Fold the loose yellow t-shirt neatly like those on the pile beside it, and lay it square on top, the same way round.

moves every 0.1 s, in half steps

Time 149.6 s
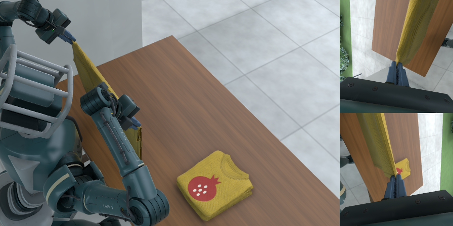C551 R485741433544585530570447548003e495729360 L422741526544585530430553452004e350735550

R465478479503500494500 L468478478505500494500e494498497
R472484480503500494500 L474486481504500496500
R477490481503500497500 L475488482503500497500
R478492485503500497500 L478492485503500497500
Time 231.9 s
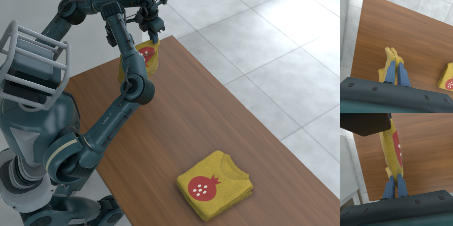C551 R469759531516598513562500422008e484724455 L495760552512599509562500422008e418730557

hold
hold
hold
hold
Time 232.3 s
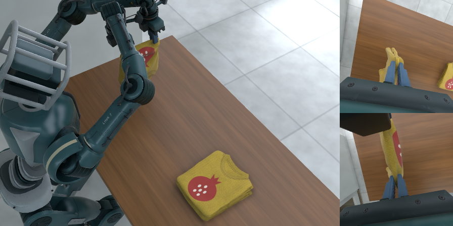C551 R469759531516598513562500422008e484724455 L495760552512599509562500422008e418730557

R508498491499490499500 L501498499499490499500
R516496482496482499500e509498484 L501496499496482499500
R522496479494478497500 L503494500494478500500
R523496481494478497500 L503496500493478499500
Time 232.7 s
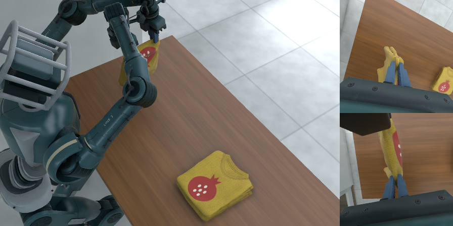C551 R472759528516598512572497431008e486724453 L495759551512599508572497431008e419730556

R524496484494478497500 L503496500494478497500
R524496484494480497500 L504496498494478497500
R526496484493478496500 L506496497494478497500
R526494484493478496500 L507496498494478495500
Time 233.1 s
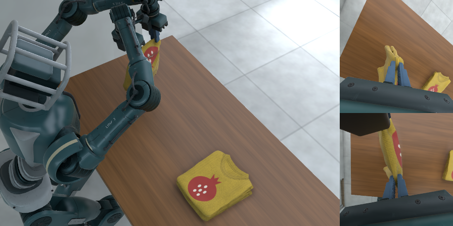C551 R477758525516598511581493442008e489726450 L496758551513599506581493442008e419730556

R526496486494478495500 L507496498494480495500
R526496486494478495500 L504496498493480496500
R529496486494478495500e507498487 L507498498494478495500
R531498488494478495500e502490483 L508498497494478495500
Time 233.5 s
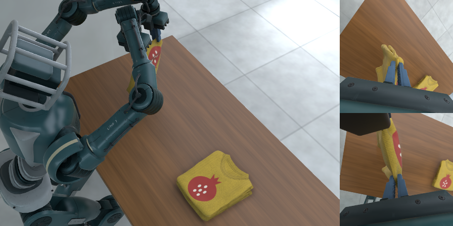C551 R483757522518598509589487456008e491726447 L497757551516599503589487456008e419730556

R529498489496478493500e499486480 L507496498494478495500
R531496488496478493500e501492482 L507496498493478493500
R531498488496478493500 L508498497494478492500
R529498489494478492500 L508500497496478493500
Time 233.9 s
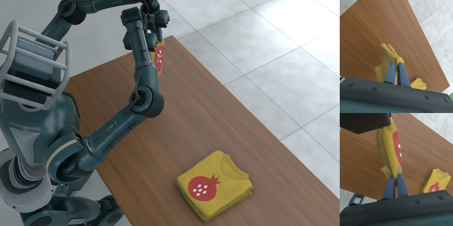C551 R491757519522597509595481474008e491725443 L499757550521598502594480474008e418729556

R529498489494478492500 L510498498496478493500
R531498490497478492500 L510498498494478492500
R535500492497478492500 L510498498495478490500
R537500493495478490500 L510498495495478490500
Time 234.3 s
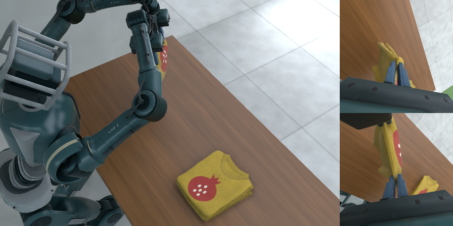C551 R498757517527596510596474491008e494726441 L501757550527596503596474490008e417729557

R537498493497478489500 L513498495497478489500
R538498494498478487500 L513498495497478489500
R539498496500478489500 L514498494497476489500
R542500499498476490500 L515498495497476489500
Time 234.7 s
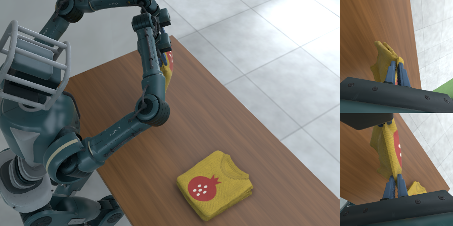C551 R506756516533594514594466507008e496728438 L504756549534594505594466508008e416728558

R544500497498476487500 L517500494498478487500
R544500500500478486500e508504480 L517500494498478487500e494488495
R544498500501478487500 L515500495498478487500
R545498501501476487500 L517498494501476487500
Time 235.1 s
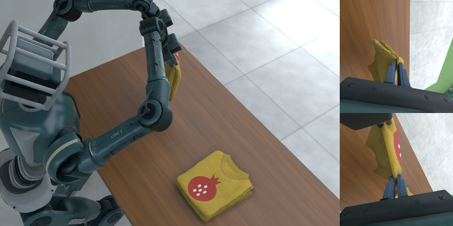C551 R514756516538591519589459521008e498729434 L507756547540591510589459521007e415726557

R548500501501476487500 L520500494501476487500
R548500501502476486500 L521500492501478487500
R548498504504476487500 L520498494502478486500
R545498504504478487500 L518498492502478486500
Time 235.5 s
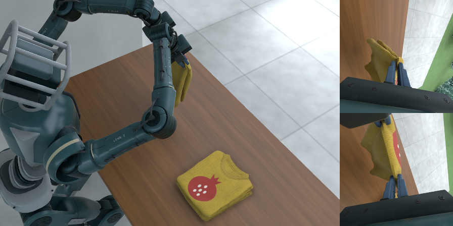C551 R526756516542586528578449538007e501733430 L512756546547586520578449537007e415725555

R531498502503486491500 L511500497501486490500
L504500498
hold
hold
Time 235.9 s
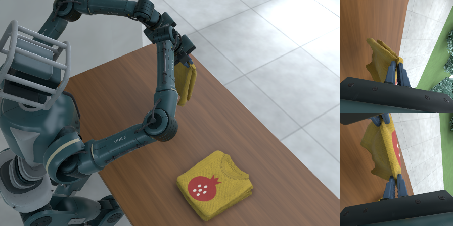C551 R529756517543585531575447540007e502734429 L513756546549584522575447540007e415724554

hold
hold
hold
hold
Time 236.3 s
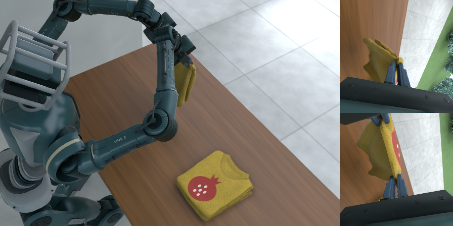C551 R529756517543585531575447540007e502734429 L513756546549584522575447540007e415724554

hold
hold
hold
hold
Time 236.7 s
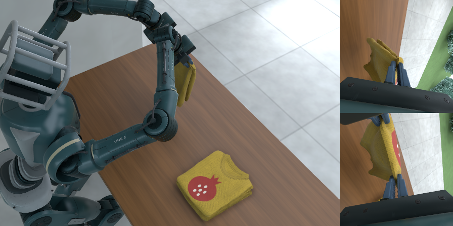C551 R529756517543585531575447540007e502734429 L513756546549585522575447540007e415724554

hold
hold
hold
hold
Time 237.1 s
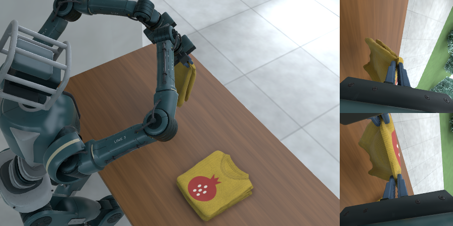C551 R529756517543585531575447540007e502734429 L513756546549585522575447540007e415724554

hold
hold
hold
hold
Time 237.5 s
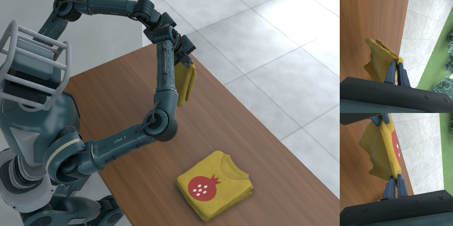C551 R529756517543585531575447540007e502734429 L513756546549585522575447540007e415724554

hold
hold
hold
hold
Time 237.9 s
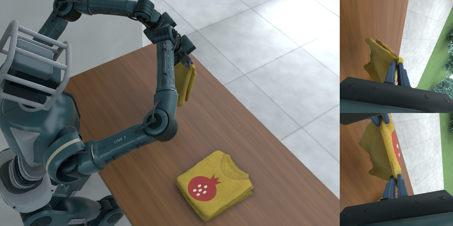C551 R529756517543585531575447540007e502734429 L513756546549585522575447540007e415724554

hold
hold
hold
hold
B499497501
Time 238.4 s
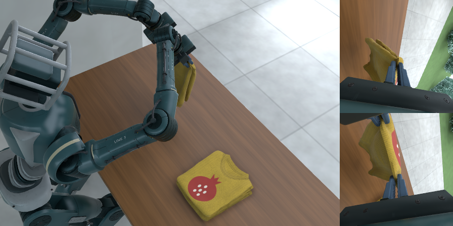C551 R529756517543585531575447540007e502734429 L513756546549585522575447540007e415724554

B499494501
B499490501
B498488502
B497485503
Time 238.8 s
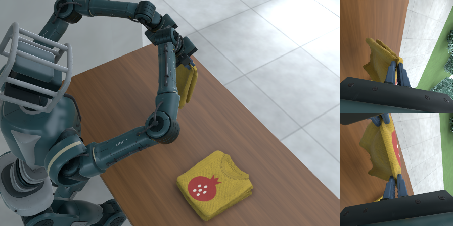C551 R530756514543585531575447541007e504734426 L514756543549585522575447540007e417724550

B497482503
B497480503
B497478503
B496475504
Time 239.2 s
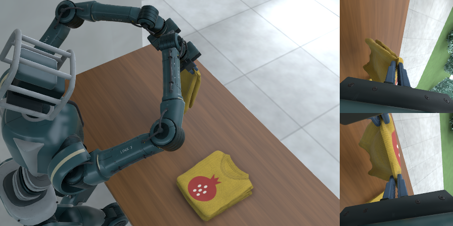C551 R533756508543585531574447541007e508734419 L517756537549585522574447541007e419724543

B496473505
B496471505
B495469505
B495467505
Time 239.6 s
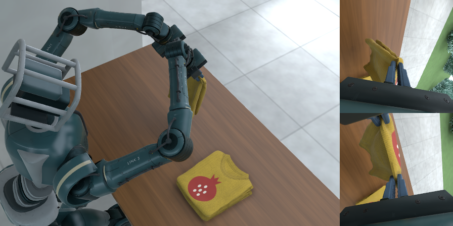C551 R538756498543585532574447542007e514734410 L522756527548585523574447542007e424724532

B495465505
B495464506
R500502500 B494463506
B494462506
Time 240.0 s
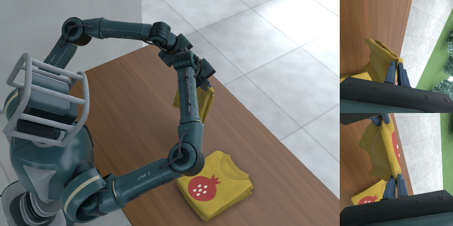C551 R544756487542585533573447544007e522734398 L527756515548585524573447543007e429724519

B494461506
B494460507
B494460507
B494460507
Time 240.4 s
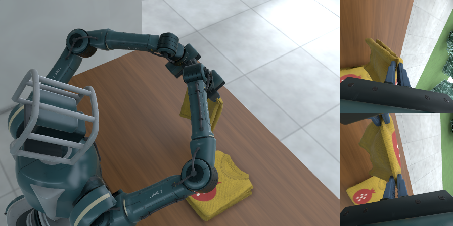C551 R551756474541585533572447545007e531734385 L534756502547585525572447544007e436724504

B494460506
B494460506
B494460506
B494461506
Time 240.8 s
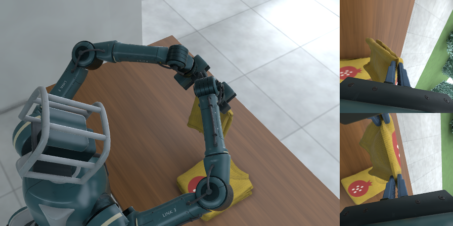C551 R558756463541585534571447546007e540734372 L540756491547585526571447546007e443724489

B494462506
B494463506
B495464506
B495465506
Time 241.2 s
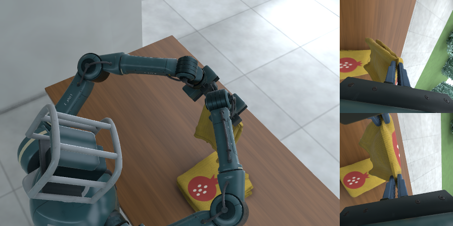C551 R566756450540585535570447548007e548734360 L547756477546584527570447547007e449724475

B495467506
B495469505
B495471505
B496473504
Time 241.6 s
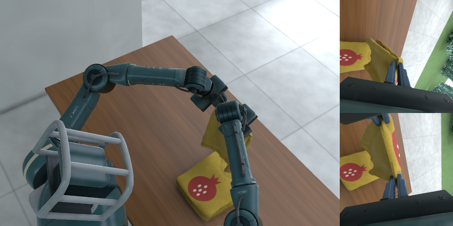C551 R572756440539585536569447549007e556734350 L553756467546585527570447548007e455724464

B496475504
B497478504
B497480503
B497482503
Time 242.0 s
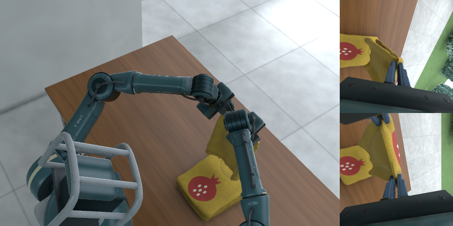C551 R576756433539585536569447550007e562734343 L557756460546585528569447549007e459724455

B497485502
B498488502
B499491501
B499494501
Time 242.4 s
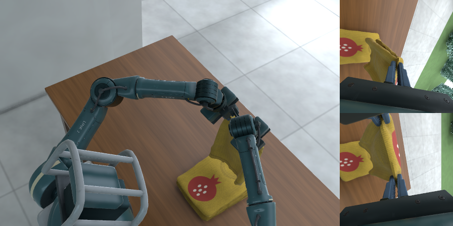C551 R579756429539585536569447550007e565734339 L560756456545585528569447549007e462724451

B500496501
hold
hold
hold
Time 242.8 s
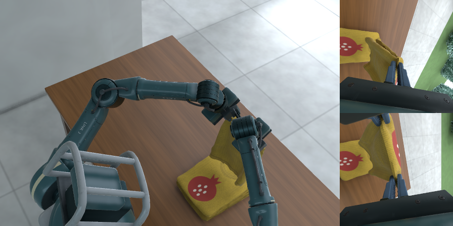C551 R580756429539585536569447550007e565734338 L560756456545585528569447549007e462724450

hold
hold
R513500512 L513502512
R528502523 L526502522500498500500
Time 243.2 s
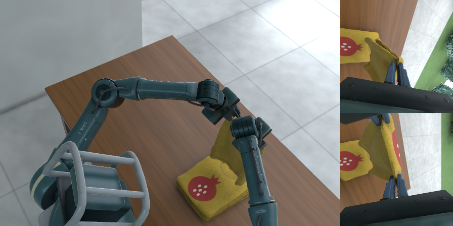C551 R580756430539585536569447550007e565734339 L561756456546584528569447549007e463725450

R534506529501498499500 L532504527
R531506526 L531504526501498499500
R526504525 L525506523
R525506523 L525508520
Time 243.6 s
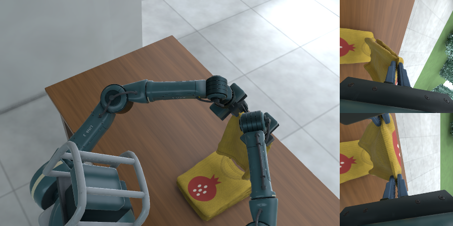C551 R586757435539584537568446550007e565736344 L567757461545584529568446550007e470728448

R523508519501498499500 L522510520
R520510516 L520510516501498499500
R517510514 L516510512
R515510511 L515510511
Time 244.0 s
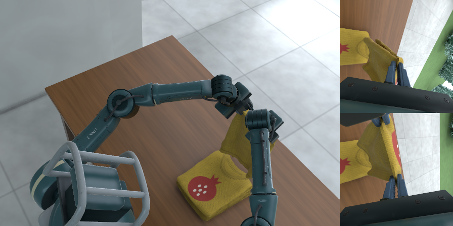C551 R591760439539584538567446551007e564738348 L572760465545584530567446550007e474731446

R513514509 L512512511
R510518510 L512518508
R507522507 L510522507
R507524504 L509524505
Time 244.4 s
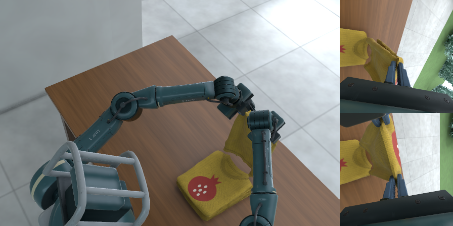C551 R594763441539584538567446551007e565740349 L574763467546584530567446550007e476734445

R506524503e504506496 L506524503
R503524503 L501524501
R496518496 L493520496
R485516489 L485516489
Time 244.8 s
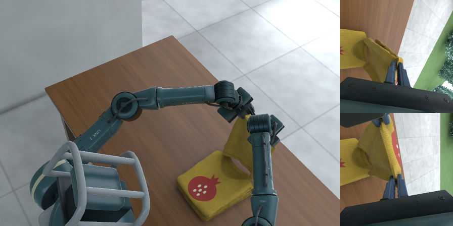C551 R594768441539584538567446551007e566742348 L574769467545584530567446550007e476735447

R477514481 L477512484
R471514478 L472512480
R472514480 L470514480
R474514481 L471516481
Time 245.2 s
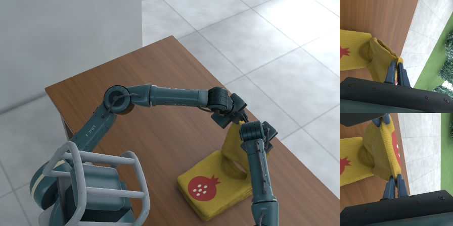C551 R589771437539584538567446550007e568742343 L569772463546584530567445550007e469733452

R474516481 L473516483499502501500
R472516480499500501500 L474516481
R472518480e504496481 L472516480496502502500
R471518481497500503500 L471516478
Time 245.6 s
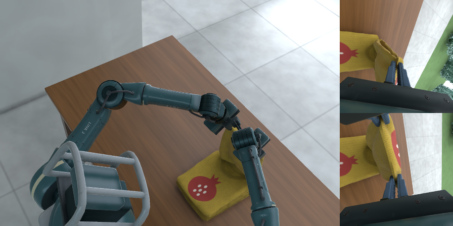C551 R583775433539584538567446551007e570743339 L563775459545584528568446550007e464731455

R470516480497500503500 L470516480497502503500
R472516480497500503500 L471516481497502503500
R483510486 L481512488
hold
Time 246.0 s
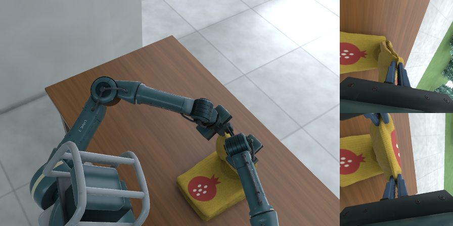C551 R577778429537585537568448551007e570743336 L557778455545585526569448550007e460730457

hold
hold
hold
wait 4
R487516491499500501500 L487514491499502501500
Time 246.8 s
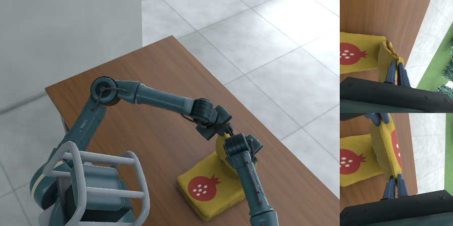C551 R577778429537585536568448551007e570743336 L557778455545586526569448550007e460730457

R473530483 L473530483
R468536478499500501500 L467536480499502501500
R468536478499500501500 L468534481499502501500e479496511
R470536480497500503500 L470534480496502502500e480496509
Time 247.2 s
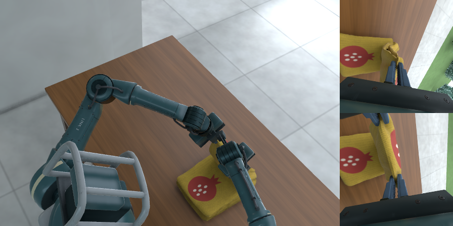C551 R571785425536586536569450552007e572745333 L551785451544586525571450550007e456730460

R470534480497500503500 L470534480497502503500
R470534480497500503500 L468536481496502504500
R470534480496500504500 L470534480496502504500
R471536481496500504500 L470534480496502504500
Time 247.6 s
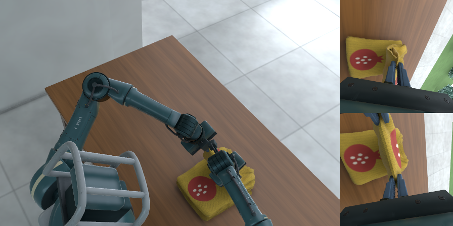C551 R564792420534588534570452553007e573747332 L545792447543588522573453550007e453730462

R471536481496500504500 L471534481496504504500
R471534481496500504500e503506497 L473536483496504504500
R472534480495500506500e501504499 L471536481496502504500
R472536480496500507500e503508497 L472536480495502506500
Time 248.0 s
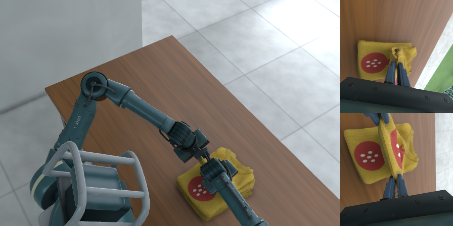C551 R558800416531590531572456554007e574749331 L538800443540590518575456550007e451732464

R474536481496500507500 L474534481493504507500
R474536481495500509500 L474536481495504509500
R474534481493500507500 L474534481495502509500
R475532482493500507500 L475532482493502507500
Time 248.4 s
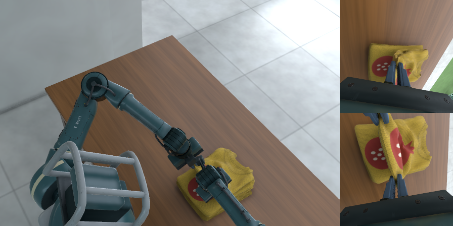C551 R552808412526592528574462555007e574752331 L533807438536592513578463550007e450734466

R478528485495498506500 L477528484495502506500
R480524487496500507500 L478526485495502506500
R481522485496500507500 L480524487495502506500
R483520486496500504500 L481520488495502506500
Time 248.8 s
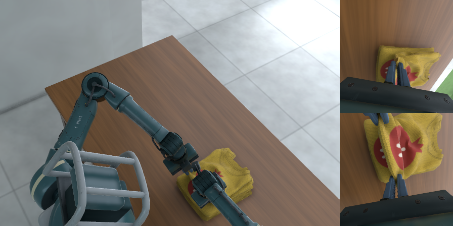C551 R548813409521595525576468557007e575754331 L528813435532594509581468550007e450736467

R484520488496500504500 L484518488496504504500
R484518488496500504500 L484516488496504504500
R485514489496500504500 L485516489496502504500
R490508493
